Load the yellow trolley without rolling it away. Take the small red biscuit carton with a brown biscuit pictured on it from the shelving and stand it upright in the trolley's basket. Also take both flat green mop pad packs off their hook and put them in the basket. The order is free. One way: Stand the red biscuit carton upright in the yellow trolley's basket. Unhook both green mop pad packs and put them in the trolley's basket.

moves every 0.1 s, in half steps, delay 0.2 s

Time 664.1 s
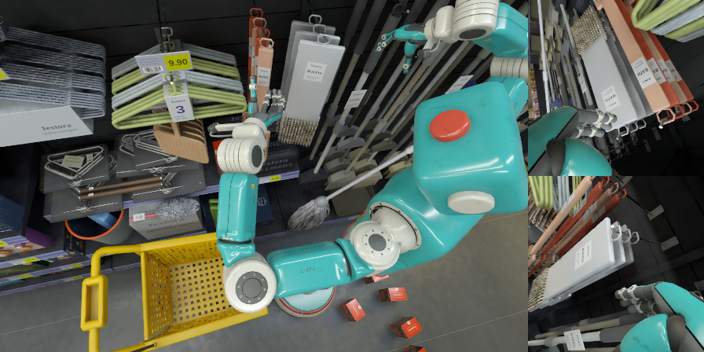C564 R577603373500600500438500578063t510492581i514569582m503570583r492570580l481569568e636591362 L510605351516466593467410473064t510508581i514431582m503430583r492430580l481431568e503619267

L500518515468516615500e510444544
L485504508466512610500e515442538
L473492501466506601500e521442532
L468480492467500590500e522446524
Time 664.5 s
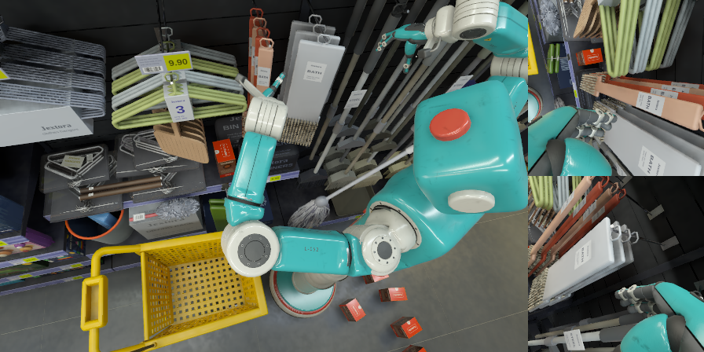C564 R577603373500600500438500578063t510492581i514569582m503570583r492570580l481569568e636591362 L513612357539519590550414496064t510508581i514431582m503430583r492430580l481431568e505607277

L467470487469494581500e524452520
L468466483474492570500e524458515
L474464481477490558500e522466510
L478466481481490546500e518472508
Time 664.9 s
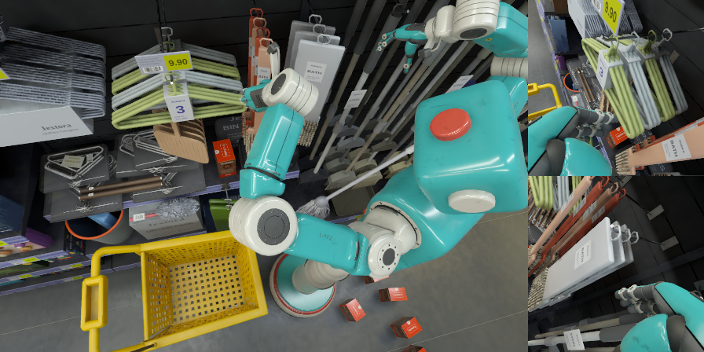C564 R577603373500600500438500578063t510492581i514569582m503570583r492570580l481569568e636591362 L505608355512559580592464513064t510508581i514431582m503430583r492430580l481431568e510596280

L483472483486492535500e515478507
L490480489492494523500
L496490494495496511500
L500496496
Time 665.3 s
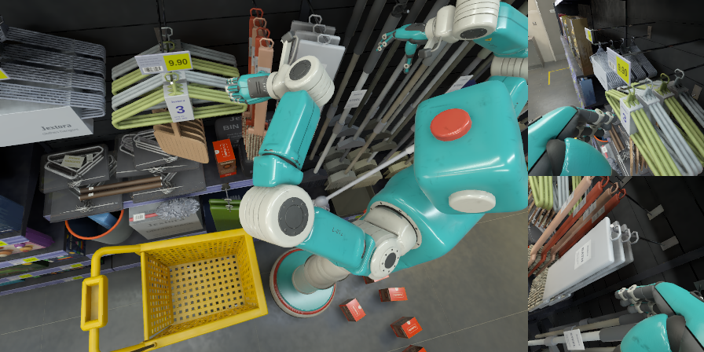C564 R577603373500600500438500578063t510492581i514569582m503570583r492570580l481569568e636591362 L499602352486569571598497522064t510508581i514431582m503430583r492430580l481431568e513592281

hold
hold
hold
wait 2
L502500496
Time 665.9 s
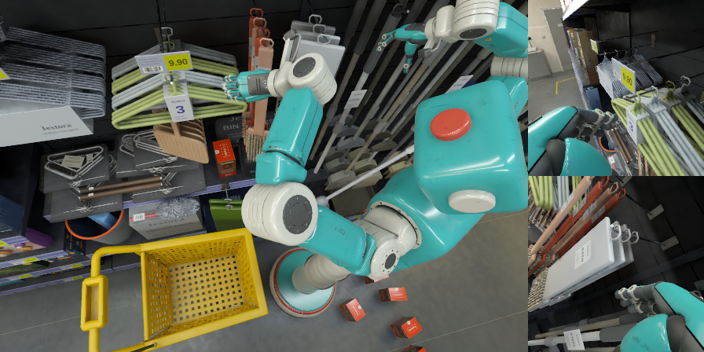C564 R577603373500600500438500578063t510492581i514569582m503570583r492570580l481569568e636591362 L499601351483570570597500523064t510508581i514431582m503430583r492430580l481431568e513591281

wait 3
Lt500502499i500498499
Lt500507497i500492496m500495498r500498499l500499499
Lt499512493i500486492m500489494r500492496l499495497
Lt499514491i500486491m500484490r500487492l499492494
Lt500511492i500489491m500489492r500487491l498487489
Lm500491493l499489489
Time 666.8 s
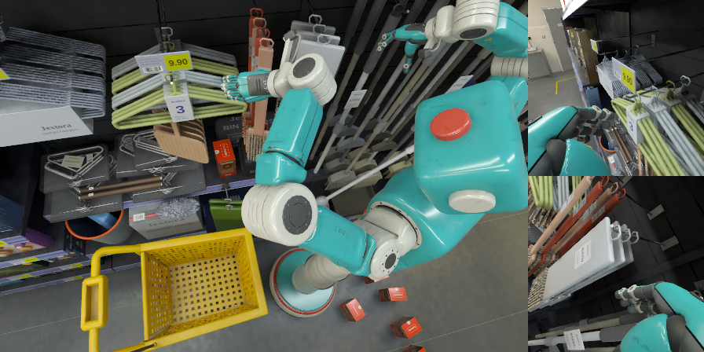C564 R577603373500600500438500578063t510492581i514569582m503570583r492570580l481569568e636591362 L499601351483570570597500523064t510516577i514421577m503423579r492425578l481430567e513591281

Lt501503497r500493495
Lr500496497
hold
R502502496 L502502496t500500499
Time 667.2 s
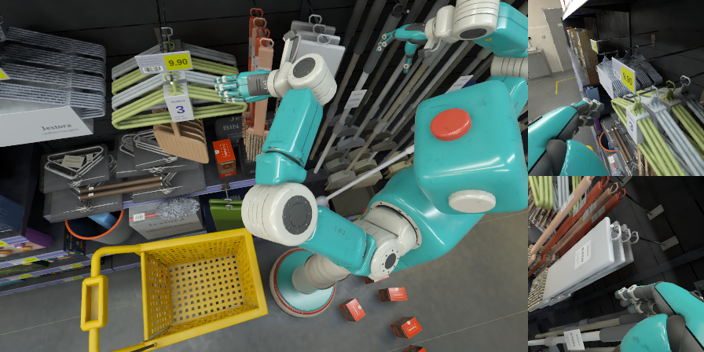C564 R577603373500600500438500578063t510492581i514569582m503570583r492570580l481569568e636591362 L499601351483570570597500523064t510524571i514413570m503412571r492413570l480418555e513591281

R502508496e495512506 L502508496e497514505
R502514496e490524511 L502514496e495524506
R501520498e490532511 L501520498e497530507
R501526498e491536509 L501528498e497536507
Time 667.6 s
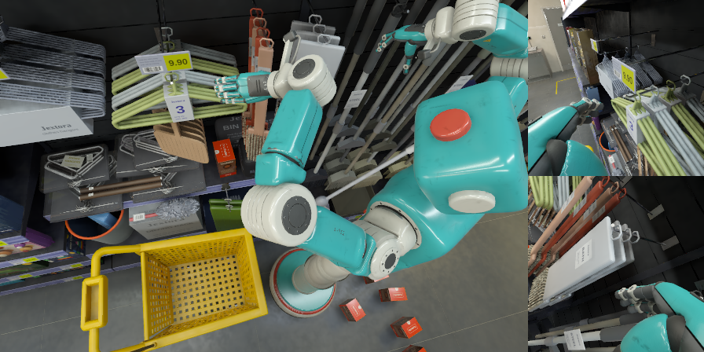C564 R577605373500600500438500578063t510492581i514569582m503570583r492570580l481569568e636594363 L499603351483570570597500523064t510524570i514413570m503412571r492412568l480417554e512594281

R502534496e491544509 L502534496e495542506
R502538496e492548512 L502538496e495546506
R502544496e492550512 L502544496e493548506
R502548496e495552511 L503548497e493550506
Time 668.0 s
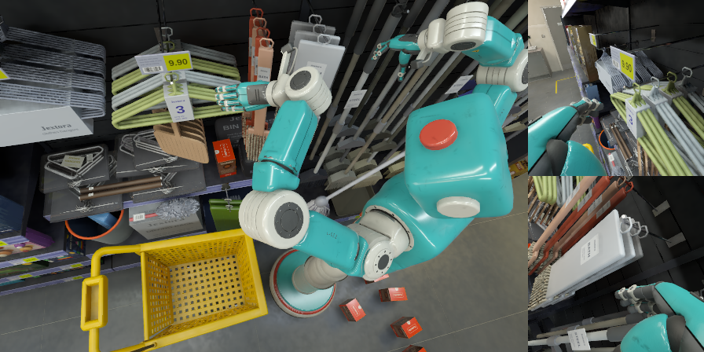C564 R577611373500600500438500578063t510492581i514569582m503570583r492570580l481569568e634603365 L499609351483570570597500523064t510524570i514413570m503412571r492412568l480417554e511603282

R502546496e494550508 L502546496e496548505
R503542499e494548508 L502542496e496548505
R501540498e495546506 L502538496e497546507
R502542496e495546506 L501542498e497546507
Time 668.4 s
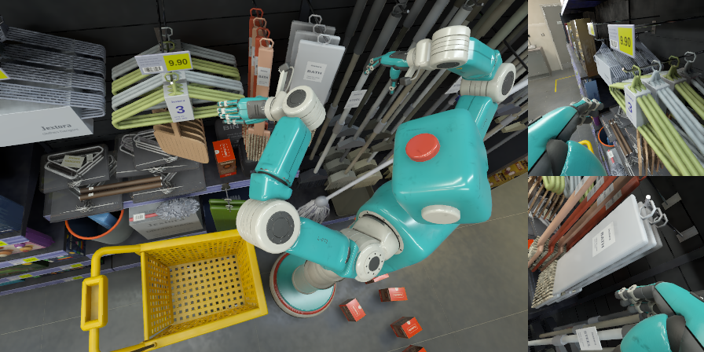C564 R577622373500600500438500578063t510492581i514569582m503570583r492570580l481569568e634614367 L499620351483570570597500523064t510524570i514413570m503412571r492412568l480417554e510613282

R502540496e493546506 L501540498e497544505
R501538498e493546506 L503538497e497544505
R501540498e492546507 L503540497e497546505
R502542496e494548508 L501544498e496548505
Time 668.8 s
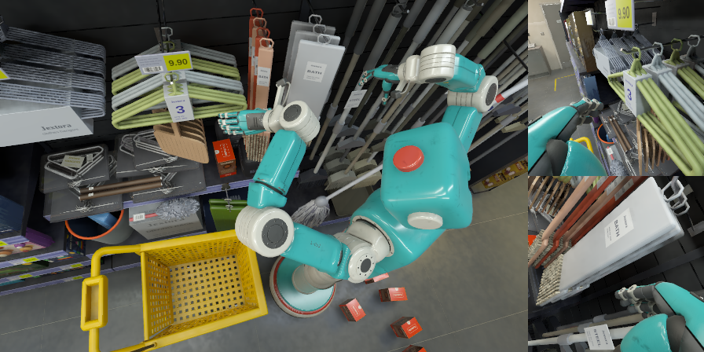C564 R577631373500600500438500578063t510492581i514569582m503570583r492570580l481569568e633624368 L499629351483570570597500523064t510524570i514413570m503412571r492412568l480417554e510623283

R502540496e495546506 L501540498e496546505
R502538496e493542506 L502538496e497544505
R502540496e495544506 L502540496e496546505
R501542498e495544506 L502540496e496544505
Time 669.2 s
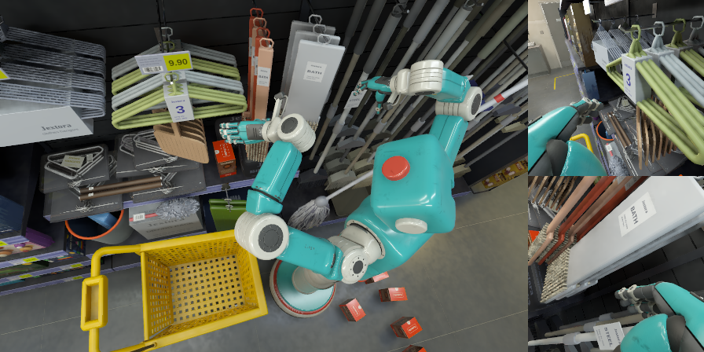C564 R577640373500600500438500578063t510492581i514569582m503570583r492570580l481569568e632634369 L499638351483570570597500523064t510524570i514413570m503412571r492412568l480417554e509633283

R501536498e493542506 L501536498e497540505
R501534498e493542506 L501536498e497540505
R501538498e493542506 L502538496e497542505
R502538496e495544506 L502538496e497544505
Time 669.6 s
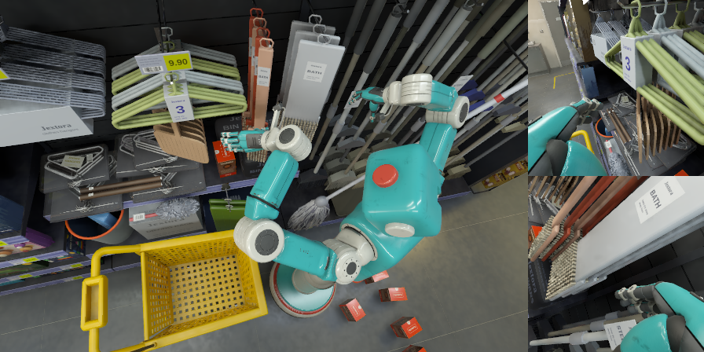C564 R577648373500600500438500578063t510492581i514569582m503570583r492570580l481569568e631643370 L499647351483570570597500523064t510524570i514413570m503412571r492412568l480417554e508642284

R503538497e493544506 L501538498e497544507
R501538498e493542506 L501538498e497544507
R501542498e495544506 L502542496e496544505
R502538496e493542506 L502538496e497542505
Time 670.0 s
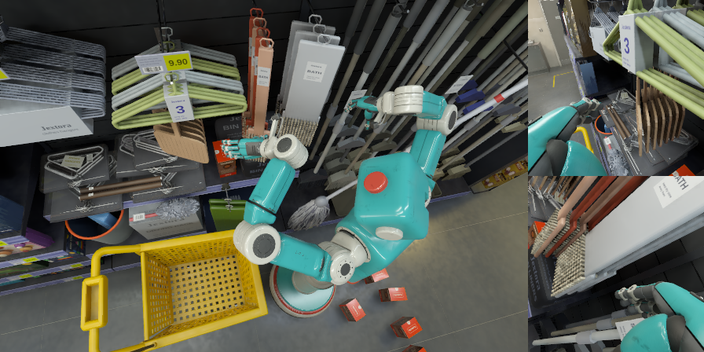C564 R577657373500600500438500578063t510492581i514569582m503570583r492570580l481569568e630652371 L499655351483570570597500523064t510524570i514413570m503412571r492412568l480417554e507651284

R502538496e493544506 L503538499e497544507
R502538496e493544506 L503538499e497544507
R501540498e493546506 L501540498e496546505
R501542498e492546507 L502542496e496546505
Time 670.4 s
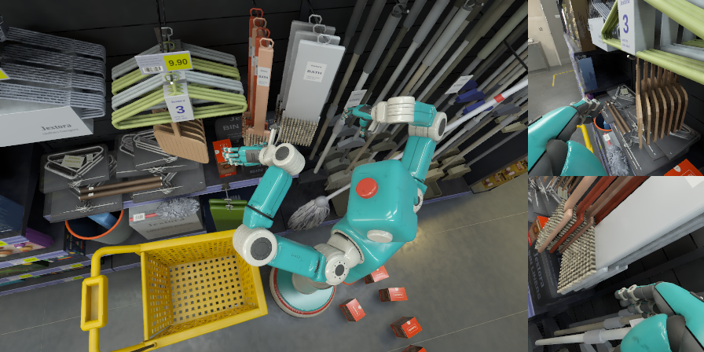C564 R577666373500600500438500578063t510492581i514569582m503570583r492570580l481569568e630662372 L499664351483570570597500523064t510524570i514413570m503412571r492412568l480417554e507661285

R501542498e494546508 L502542496e495546506
R502538496e493542506 L501538498e497542507
R503536497e493542506 L501536498e497542507
R503536497e492544507 L502536496e497544507
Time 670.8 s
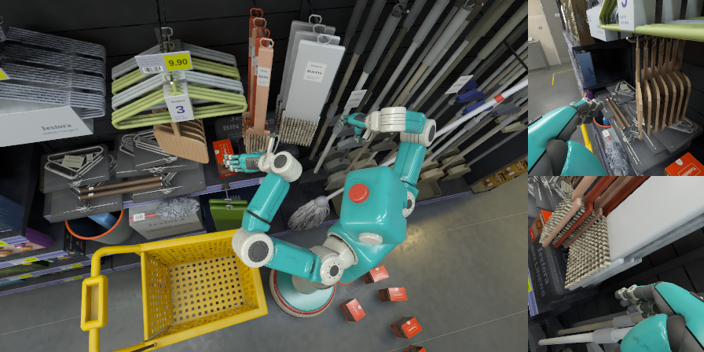C564 R577675373500600500438500578063t510492581i514569582m503570583r492570580l481569568e629671373 L499673351483570570597500523064t510524570i514413570m503412571r492412568l480417554e506670285

R501540498e492544507 L502540496e495546506
R501538498e492542507 L503538499e497544507
R501538498e492544507 L503538499e497542507
R502540496e492546507 L502540496e495544506
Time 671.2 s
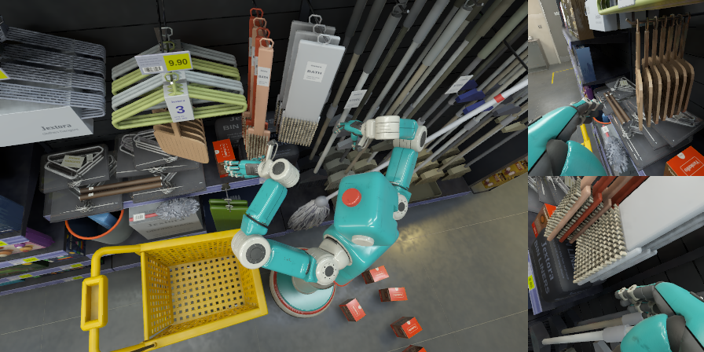C564 R577683373500600500438500578063t510492581i514569582m503570583r492570580l481569568e627681374 L499682351483570570597500523064t510524570i514413570m503412571r492412568l480417554e505680286

R502538496e492544507 L502538496e495544506
R502536496e493542506 L502536496e497544507
R502536496e491542505 L502534496e497544507
R501532498e491538505 L501532498e498544510
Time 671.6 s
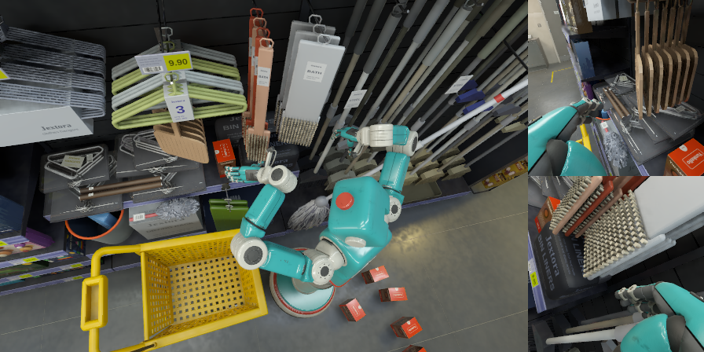C564 R577692373500600500438500578063t510492581i514569582m503570583r492570580l481569568e626690376 L499690351483570570597500523064t510524570i514413570m503412571r492412568l480417554e504689287

R501524498e494530504 L503524499e498536510
R502518496e497522503 L503518497e498526508
R502512496e499514502 L502512496e497518505
Re499508502 Le497512505
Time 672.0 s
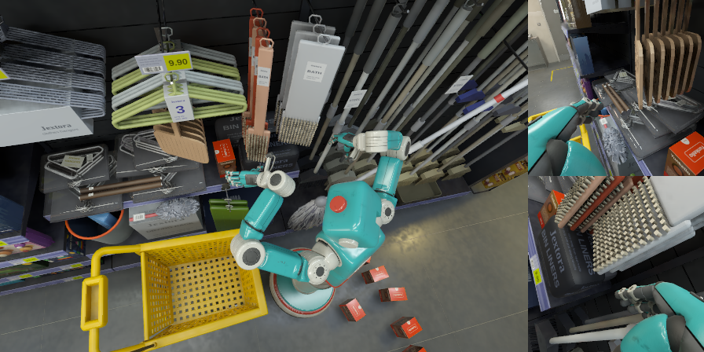C564 R577698373500600500438500578063t510492581i514569582m503570583r492570580l481569568e625696376 L499696351483570570597500523064t510524570i514413570m503412571r492412568l480417554e503696288

hold
hold
hold
R503506499 L503504499
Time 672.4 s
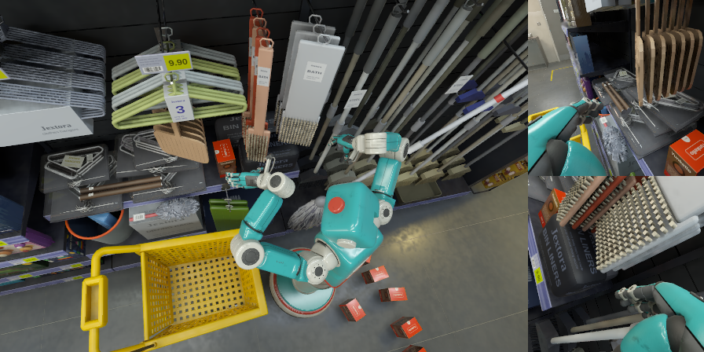C564 R577699373500600500438500578063t510492581i514569582m503570583r492570580l481569568e625697376 L499697351483570570597500523064t510524570i514413570m503412571r492412568l480417554e503698289

R501514498e498516504 L501514498e497518505
R501524498e497526503 L501526498e496534509
R501534498e496536505 L501534498e495544511
R501542498e497542505 L501542498e494548508
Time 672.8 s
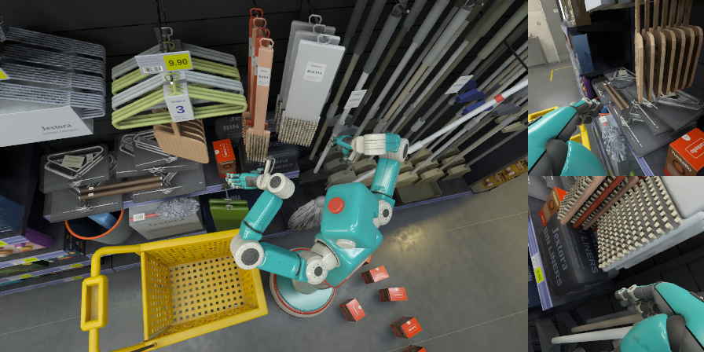C564 R577702373500600500438500578063t510492581i514569582m503570583r492570580l481569568e625700376 L499701351483570570597500523064t510524570i514413570m503412571r492412568l480417554e503701289

R501550498e499546506 L501552498e492552507
R501548498e502544505 L501550498e492550507
R501542498e500540504 L501542498e494546508
R501536498e496538505 L501536498e496542509
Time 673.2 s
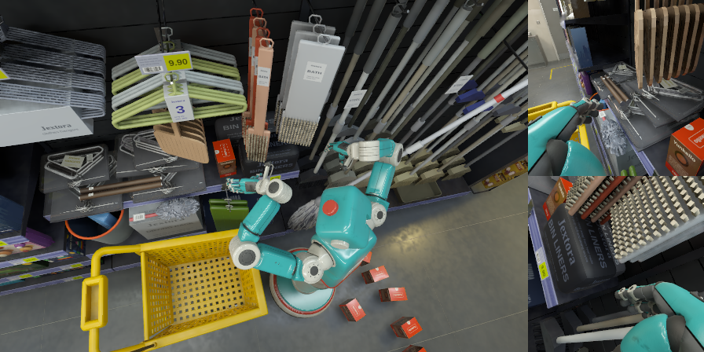C564 R577713373500600500438500578063t510492581i514569582m503570583r492570580l481569568e626709377 L499711351483570570597500523064t510524570i514413570m503412571r492412568l480417554e501712290

R501538498e496540505 L501538498e497542507
R501542498498500499500e497542505 L501540498e496544509
R501540498e497540505 L501538498e496544509
R501538498e498540504 L503540499e494544508
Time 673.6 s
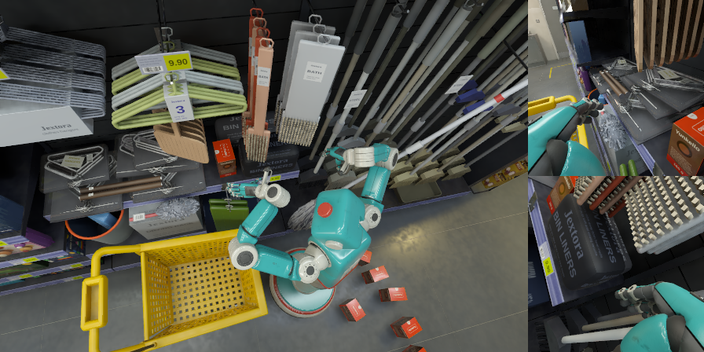C564 R577722373500600499438501578063t510492581i514569582m503570583r492570580l481569568e626718378 L498720351483570570597500523064t510524570i514413570m503412571r492412568l480417554e500721292

R502540496e497542505 L503542497e494546508
R502540496e497542505 L502540496e494544508
R501536498e497538505 L501536498e497542507
R501538498e497540505 L501536498e496542509
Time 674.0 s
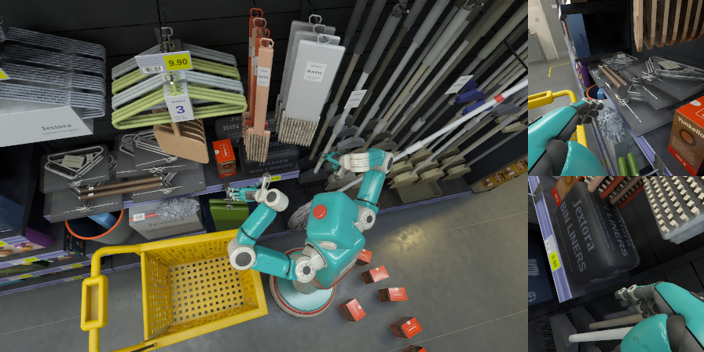C564 R577730373500600499438501578063t510492581i514569582m503570583r492570580l481569568e625726379 L499729351483570570597500523064t510524570i514413570m503412571r492412568l480417554e499731293

R501540498e497540505 L501540498e495542506
R501536498e497538505 L501536498e496538505
R502534496e496536505 L501534498e497534503
R502536496e498538504 L502536496e497536503
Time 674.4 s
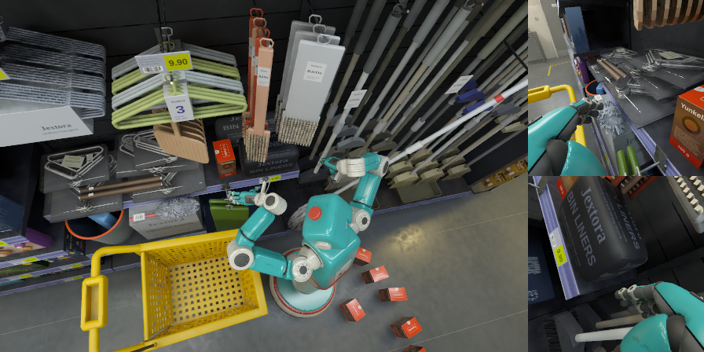C564 R576739374501600499438501578063t510492581i514569582m503570583r492570580l481569568e625734379 L498737351483570570597500523064t510524570i514413570m503412571r492412568l480417554e498739294

R503538499e498540504 L502540496e497538503
R503540499e497542505 L503540497e497538503
R502538496502500501500e496540505 L503536497e497536503
R502530496e494536504 L502530496e497534505
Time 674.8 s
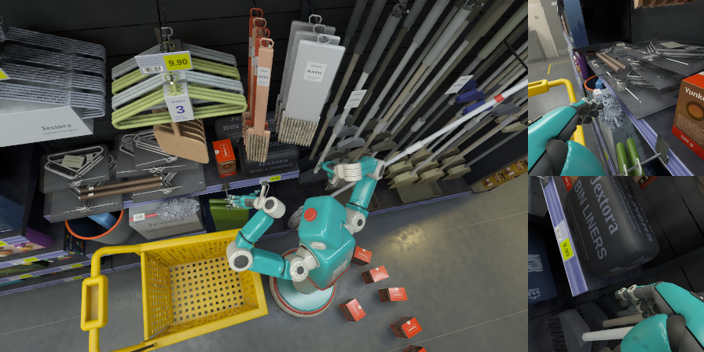C564 R577747373501600499438501578063t510492581i514569582m503570583r492570580l481569568e625743380 L499746351483570570597500523064t510524570i514413570m503412571r492412568l480417554e497747294

R502520496e492528503 L502520496e499528506
R502510496
R502502496
hold
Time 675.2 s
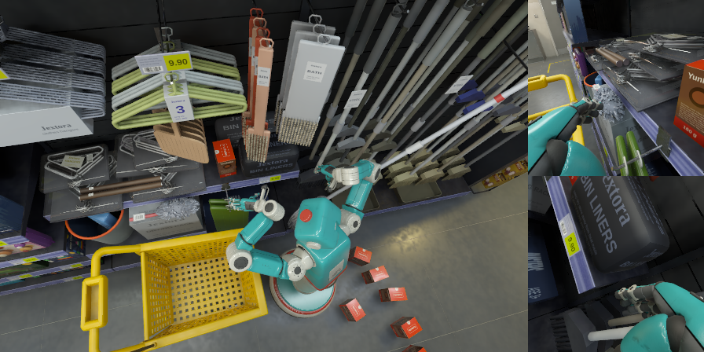C564 R577752373500600500438500578063t510492581i514569582m503570583r492570580l481569568e624748380 L499750351483570570597500523064t510524570i514413570m503412571r492412568l480417554e497752294

hold
hold
hold
L499500502504498500500
L489498519517492501500
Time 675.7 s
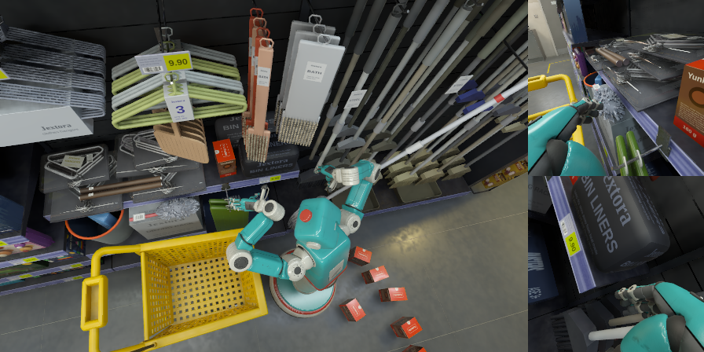C564 R577752373500600500438500578063t510492581i514569582m503570583r492570580l481569568e624748380 L499750351483570570597500523064t510524570i514413570m503412571r492412568l480417554e497752294

L471496544537486506500e500504509
L454494565555482510500e499506511
L449492571566484515500e501506518
L455494569563492521500e500508520
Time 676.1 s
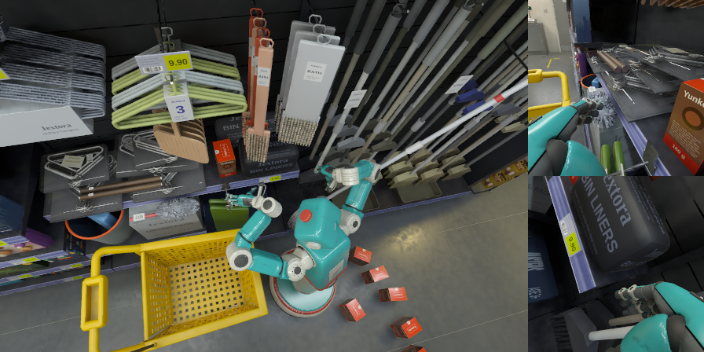C564 R577752373500600500438500578063t510492581i514569582m503570583r492570580l481569568e624748380 L492749360474550583595497532064t510524570i514413570m503412571r492412568l480417554e497753296

L467498557553502523500e499510517
L481502542535508519500e499510513
L493502521519508511500e498508508
L499500506
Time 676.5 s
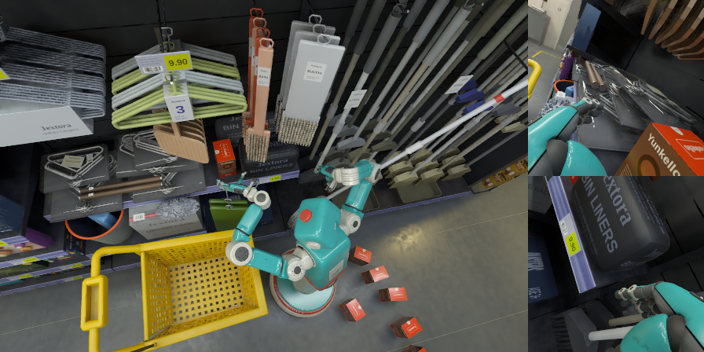C564 R577752373500600500438500578063t510492581i514569582m503570583r492570580l481569568e624748380 L484748373469511594595499531064t510524570i514413570m503412571r492412568l480417554e496754298

hold
hold
L499500502502500501500t500500501i500502502m500503502r500503502l501502503
L497502505504500502500t500496504i500505504m500505504r500505504l501504505
L496504509504500502500m500505504r500505504
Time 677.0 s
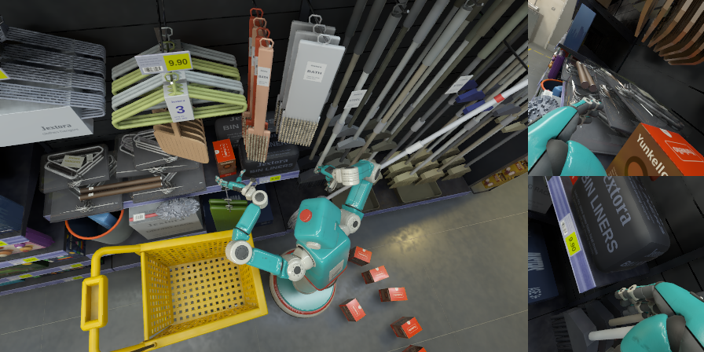C564 R577752373500600500438500578063t510492581i514569582m503570583r492570580l481569568e624748380 L484748375470507595596500530064t510524570i514413570m503412571r492412568l480417554e496755299

L495506511505500503500i500505504m500505504r500505504l501504504
L495506515505500503500i500504503m500504503
L493506519505500503500t500499501
L494504523504500502500i500501500m500501500r500501501
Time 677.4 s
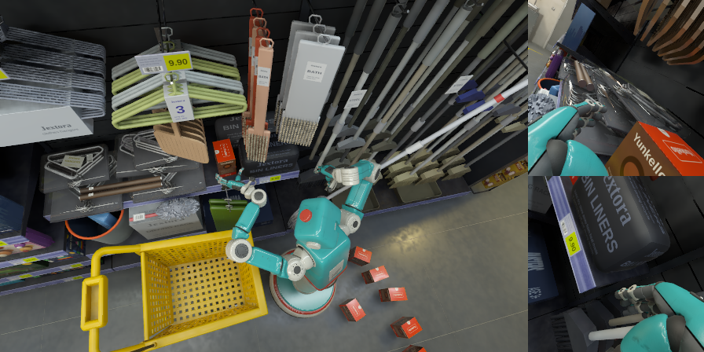C564 R577752373500600500438500578063t510492581i514569582m503570583r492570580l481569568e624748380 L483749377470503595596500530064t510521573i514418574m503418575r492418573l481422560e496756301

L494504528502500501500t499496502i500503501m500502500
L493502530t499492505i500505503m500503501
L493500530t499489506i500507504m500504502
L494500526
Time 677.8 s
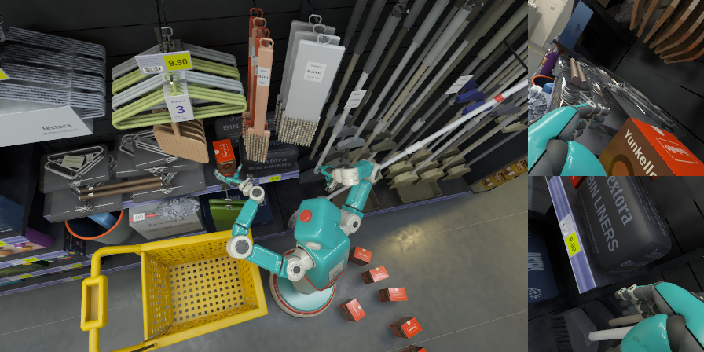C564 R577752373500600500438500578063t510492581i514569582m503570583r492570580l481569568e624748380 L481749382471500596596500529064t512521573i514422576m503420576r492419574l481423561e497757305

L497500521t498489505i500503501
Lt498500500i500494497m500497499
L502498501502498501500t499506497
Li500494497
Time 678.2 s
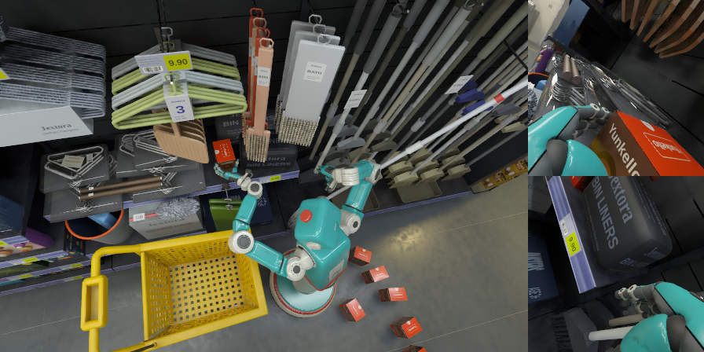C564 R577752373500600500438500578063t510492581i514569582m503570583r492570580l481569568e624748380 L480750387471501596596500529064t511511579i514427579m503424578r492419574l481423561e498757309

R502498496 Lt500501500i500500501m500501501r500503502l500502502
Lt500497501i500502501m500501500
Lt500492504i500505502m500503501
Lt500499501i500502501m500501500r500501500
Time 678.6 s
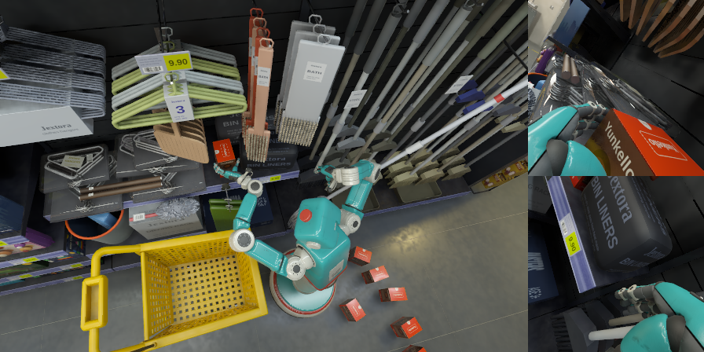C564 R577752373500600500438500578063t510492581i514569582m503570583r492570580l481569568e624748380 L480750387471500596596500529064t510517576i514421577m503421578r492421575l481424561e498757309

Lt500497502i500504502m500501501r500503501l500502502
Lt500503499i500501501m500502502
Lt500499500i500501500m500499500
Lt500494502i500502501m500502501
